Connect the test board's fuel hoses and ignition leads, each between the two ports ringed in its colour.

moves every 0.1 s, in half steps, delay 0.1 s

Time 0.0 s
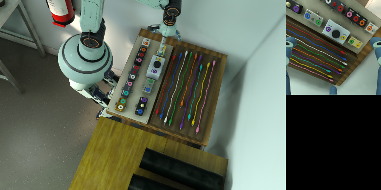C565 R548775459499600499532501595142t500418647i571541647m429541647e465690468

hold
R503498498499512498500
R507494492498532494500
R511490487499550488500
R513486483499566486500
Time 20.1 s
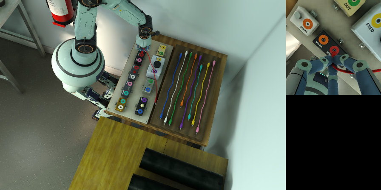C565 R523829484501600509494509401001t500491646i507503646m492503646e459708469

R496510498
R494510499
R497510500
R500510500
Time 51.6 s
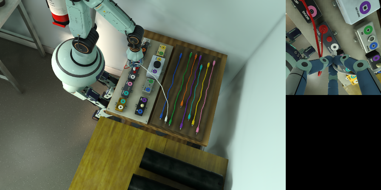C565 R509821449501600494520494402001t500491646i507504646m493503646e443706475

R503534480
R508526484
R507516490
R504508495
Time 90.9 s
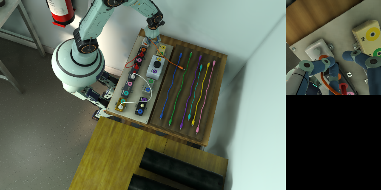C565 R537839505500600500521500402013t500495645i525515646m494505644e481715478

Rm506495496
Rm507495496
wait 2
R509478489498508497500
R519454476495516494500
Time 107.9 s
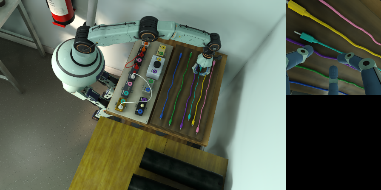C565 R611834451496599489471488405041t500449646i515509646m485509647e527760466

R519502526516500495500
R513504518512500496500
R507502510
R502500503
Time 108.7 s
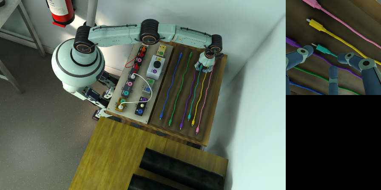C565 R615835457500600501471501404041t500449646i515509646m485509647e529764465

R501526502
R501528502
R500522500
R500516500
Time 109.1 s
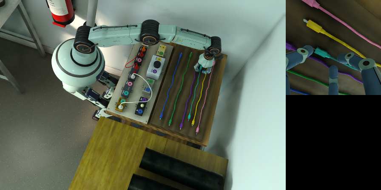C565 R615840457500600501471501404041t500449646i515509646m485509647e529766465

R501510502
R501508504
R501508504
Rt500500501
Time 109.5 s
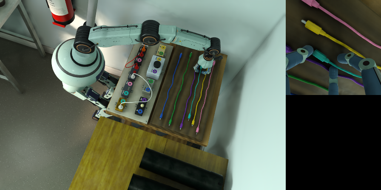C565 R616842458500600501471501404041t500449646i515509646m485509647e530766465

Rm501499500
Rt500501501
hold
Ri497498500m503498500
Rt500500499
Ri497498500m503498500
Rt500499498i497498500m503498500
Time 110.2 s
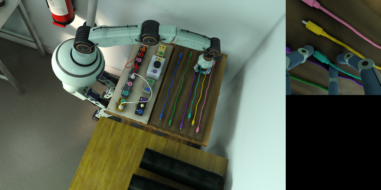C565 R616842458501600501471501404037t500450647i513508646m487507647e530766465

Ri497498500m503498500
Rt500499499i497498500m503498500
Rt500499501m503499500
Rt500501502m504499500
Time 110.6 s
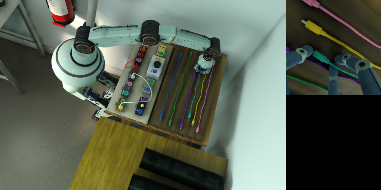C565 R615842458500600501471501404033t500449645i510506646m490505647e530766465

Rt500503502
Rt500503502
Rm500500499
Rt500502501m498500500
Rt500501500
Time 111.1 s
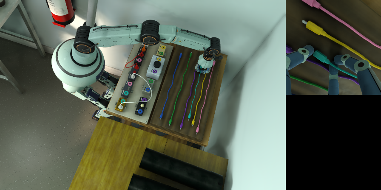C565 R616842458501600501471501404029t500450648i509505647m493504646e530766465

R500504497506498498500t500504499
R497502492542498489500
R495498486581500478500t500505499
R496496481598500471500t500505499
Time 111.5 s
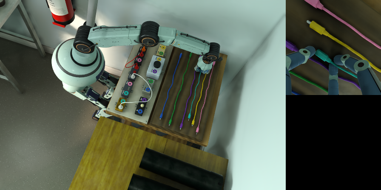C565 R615842458505597522472522407027t500454647i508505646m493504646e528765462

R497496482594500469500t500505499
R499496486577502473500t500505500
R500496490557502480500t500504500
R501498494533500488500t500504500
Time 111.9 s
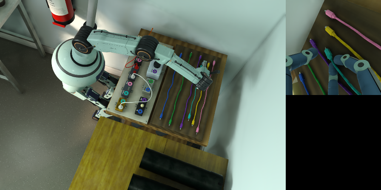C565 R615841457522564573481576438024t500460646i508505646m492504647e526770443

Rt500505500
hold
Rt500504500
Rt500505500
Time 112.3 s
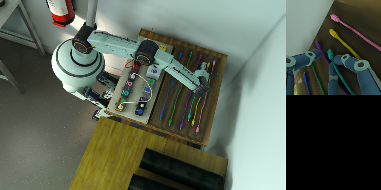C565 R615840457524556579484583446020t500465646i508505646m492504647e526775440

R500498500
Rt500505500
Rt500505500
Rt500505500
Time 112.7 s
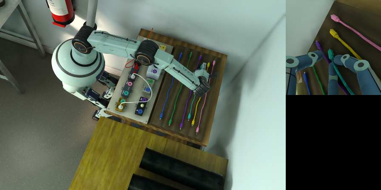C565 R615840457524556579484583446016t500471646i508505646m492504647e526774440

Rt500505500
Rt500505500
Rt500505500
Rt500505500
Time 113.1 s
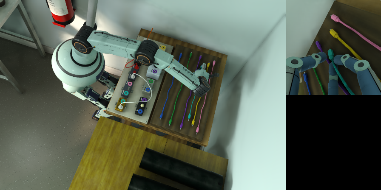C565 R615840457524556579484583446012t500477646i508505646m492504647e526774440

R500498500t500505500
R500494500t500505500
R500486500t500505500
R500476500t500505500
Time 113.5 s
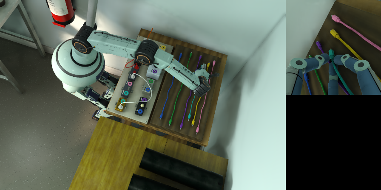C565 R615839457524556579484583446008t500484646i508505646m492504647e526774440

R500470500t500505500
R500480500t500501500m502499499
Rt500503499i495497498m507496497
R500500500t500501500i500499500m501500500
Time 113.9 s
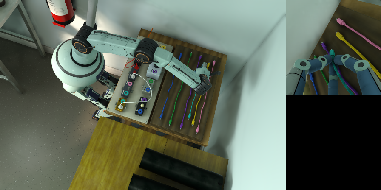C565 R615834457524556579484583446004t500488646i508505646m492504647e525771440

Rt500504498i495498497m505497497
Rt500502500i501501500m498502500
Rt500501501i501502501
Rt500501501
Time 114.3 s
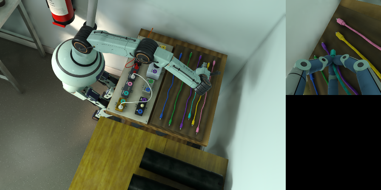C565 R615834457524556579484583446003t500490646i508504646m492504646e525771440

hold
hold
Ri499499500
hold
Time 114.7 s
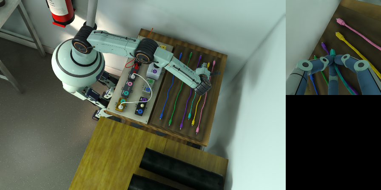C565 R615834457524556579484583446004t500491647i509506647m491505647e525771440

hold
hold
hold
R477484492490496497500t500504500i496497499m503498500
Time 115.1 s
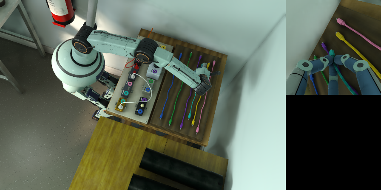C565 R615834457524556579484583446004t500491647i508505647m491505647e525771440

R448466483479490491500t500506500i495497499m504497500
R423450477469484488500i494496500m505497500
R413444472462480488500t500507499i493496499m506497499
R406440470459478488500t500504498i497497498m507496498
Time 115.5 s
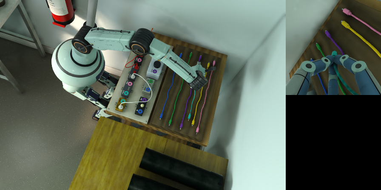C565 R603827452522567571495573432001t500492649i508505649m492504648e518755442

R403444469459476488500t500507497i493495496m506497497
R398450468459472491500t500510495i488493493m511494494
R398460468458470494500t500514493i484491490m515492491
R394472466456470495500t500515492i482490489m516491490
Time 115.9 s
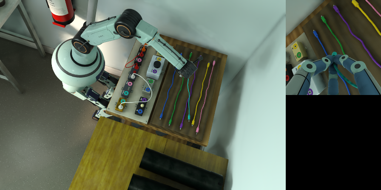C565 R582816445518584551515549414001t500493649i508505649m492504649e501732449

R391482466459470498500
R390490464460468500500
R390496464461468501500
R390498464461468504500
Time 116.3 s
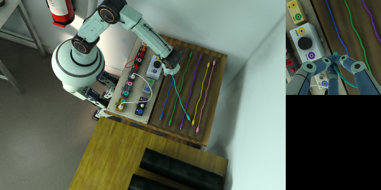C565 R558813437512595528537522410000t500493649i507505649m492504649e483718457

R391500466462468506500
R388502466465470506500
R388504466468472506500
R390510469473478507500
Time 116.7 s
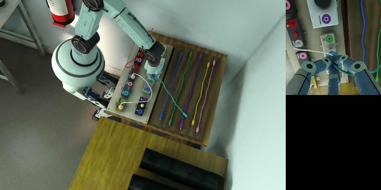C565 R533813429506600504557499418000t500493649i507505649m492504649e466710466

R390516472480484507500
R388524473488490507500
R392530475494494505500
R408536476
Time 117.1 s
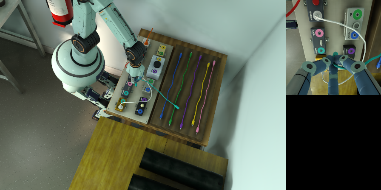C565 R509817422503600492566492425000t500493649i507505649m492504649e454707474

R430540479
R466542480
R498540484
R512532489
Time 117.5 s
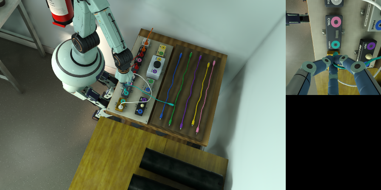C565 R498826418503600492567492426000t500493649i507505649m492504649e454707476

R512522493498500501500
R508512497
R504506499
R502502499
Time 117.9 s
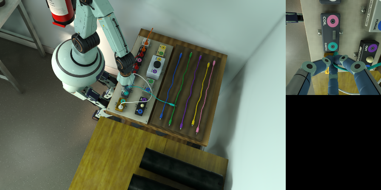C565 R500830417502600492567492426000t500493649i507505649m492504649e458708471

hold
hold
hold
R502498499509500506500
R503498498521500512500
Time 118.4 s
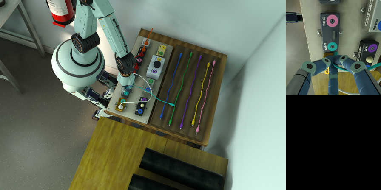C565 R500830417502600492567493426000t500493649i507505649m492504649e459708471

R505498496525500514500
R505498496524500512500
R503498500520502510500
R502500499513500508500
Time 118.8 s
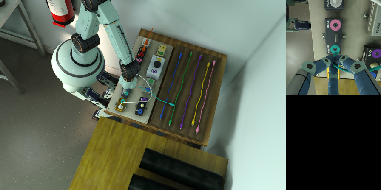C565 R501830417492599510566512426000t500493649i507505649m492504649e465710464

R502500499509500506500
hold
hold
hold
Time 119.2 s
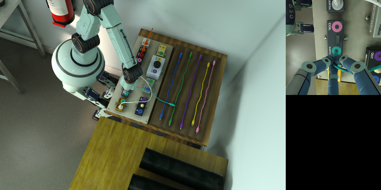C565 R501830417489598515565519427000t500493649i507505649m492504649e468711460

R501500504
R500500507
R498504504
R497508500
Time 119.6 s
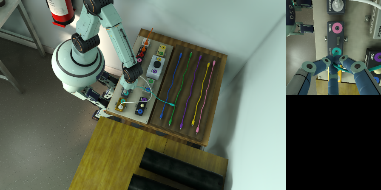C565 R501830418489598515565519427000t500493649i507505649m492504649e468711461

R498510497
R499510496
R499512498
R500512500
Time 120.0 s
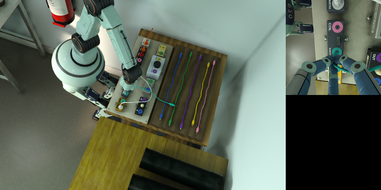C565 R500832417489598515565519427000t500493649i507505649m492504649e469711459

R501510502
R501508502
hold
R500506500
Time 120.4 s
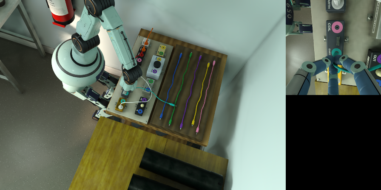C565 R500833417489598515565519427000t500493649i507505649m492504649e469712459

hold
hold
R498510501495500496500
R498514501490500493500t500510494i487492492m512493492
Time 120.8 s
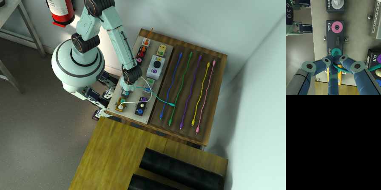C565 R500833417489598515566518427000t500493649i507505649m492504649e469712459

R500512503486500491500t500503497i495497496m505497496
R500512503485500489500t500498498i500500498m500500498
R498512501487500489500t500498498i501501498m500501498
R498510501490500493500t500498499
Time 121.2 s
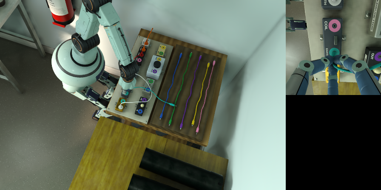C565 R500835417497600505566506426001t500491647i508504647m492503646e466710463

R500506500492500496500
R500504500t500499500m499502501
R500508500499500498500
R500512500
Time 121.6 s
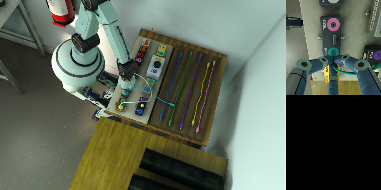C565 R500836417499600500567500425004t500490646i509505646m491505646e464710465

R500512500
R500512500i499499499m502499499
R500512503t500505498i494496497m506496497
R500516503i493496496m507495496
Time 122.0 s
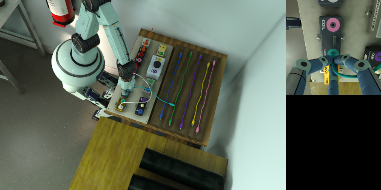C565 R500838417500600500567500425005t500490646i509505646m491506646e465710463

R498518501t500505498
R497522502
R497524502
R498522501
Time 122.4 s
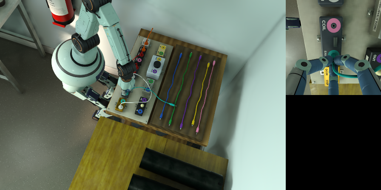C565 R500839417500600500567500425004t500491646i508505645m492505646e466710463

hold
hold
R500506500
R502494499
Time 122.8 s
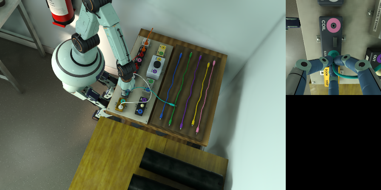C565 R500839417500600500567500425004t500491645i508505645m492506646e466710463

R502492499
hold
Rt500506497i493495496m508495496
Rt500507497i491495496m509495495
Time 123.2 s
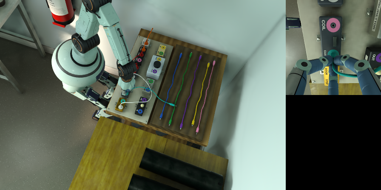C565 R500838417500600500567500425003t500490646i508505646m492505646e466710463

Rt500508496i490494495m510494494
Rt500509495i489494493m511494493
R500496500t500510495i488493493m513493493
Rt500509495i489494493m512493493
Rt500508496i491494494m510494494
Rt500507497i492495495m509495495
Rt500506497i493496496m507496496
Rt500505498i494497497
R500496500t500504498i495497497m505497497
Rt500499499i500500499m500500499
Rt500494500i506503500m495503500
Rt500493500i508504500m493504500
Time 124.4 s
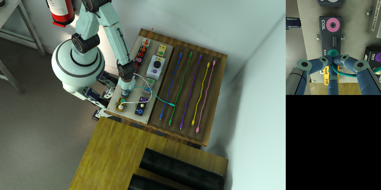C565 R500838417500600500567500425004t500489647i508505646m491505647e466710463

Rt500494500i507504500
Ri504503501
Rt500499500
hold
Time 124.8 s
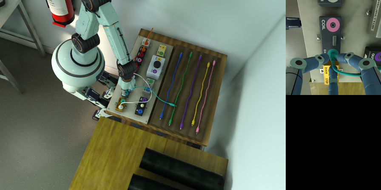C565 R500838417500600500567500425020t500482646i516509646m485509647e465710463

R501502502
R503506500
R510508503
R521506505
R525504504
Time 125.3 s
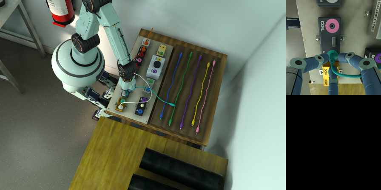C565 R501839418500600500567500425020t500482647i516509647m484509647e466710463

R524502505
R518500504
hold
hold
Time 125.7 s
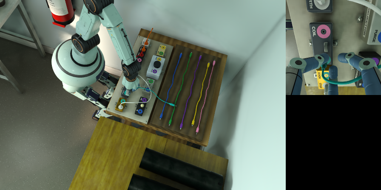C565 R506839419500600500567500425020t500482647i516509647m484509647e468711462

hold
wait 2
R499502498
hold
R500502500
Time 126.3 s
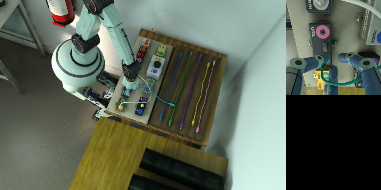C565 R506839418500600500567500425020t500482647i516509647m484509647e468711461

hold
hold
Rt500505501i504502499m504498500
Rt500507500m508496497
Rt500508499i504502499m508495496
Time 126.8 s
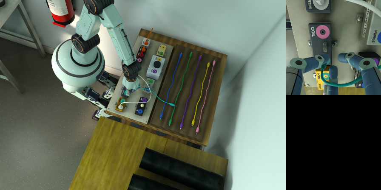C565 R506840419500600500567500425020t500483647i517510647m485508647e468711461

Rt500510497i505503500m508495496
Rt500509497i506503500m507496497
Ri506504501m507496498
Ri507504501m506496497
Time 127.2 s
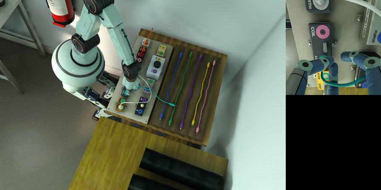C565 R506840419500600500567500425011t500493645i522513646m494504643e468711461

Rm506495496
hold
hold
R514476495498508497500
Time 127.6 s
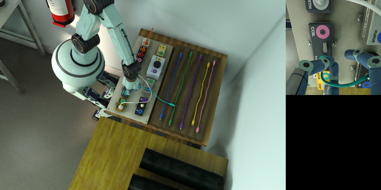C565 R506840419500600500567500425015t500493646i529517647m495504643e468711461

R528452487498518494500
R536446478498536487500
R545446470496552481500
R550448463498558477500
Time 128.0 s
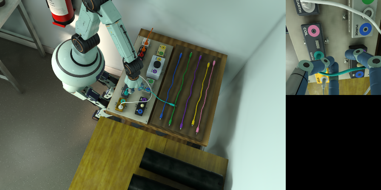C565 R511832416505600498555496416015t500493646i529517647m495504643e465710464

R558452460498554474500
R576460454498542474500
R590468454497528475500
R592478457495514479500
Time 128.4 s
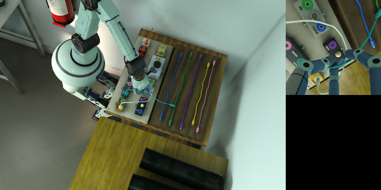C565 R525821407521597492517488402015t500493646i529517647m496504643e465710465

R586486462494504485500
R574492468495500489500
R560498473496500491500
R555500477496500491500
